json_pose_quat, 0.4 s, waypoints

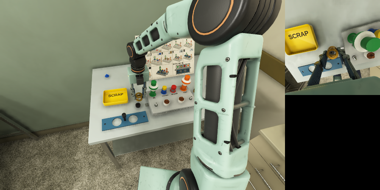R 457 225 77, -1 0 -100, 35 -94 0, 41. Base. Camera -2 145 610, 65 8 -75, 13 -99 0
{"arm": {"position": [0.457, 0.225, 0.077], "rotation": [0.002, 0.984, 0.176, -0.005], "gripper": 0.041}, "base": [0.000, 0.000, 0.000]}

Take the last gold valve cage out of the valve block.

{"arm": {"position": [0.504, 0.246, 0.040], "rotation": [-0.001, 0.984, 0.176, -0.001], "gripper": 0.030}}
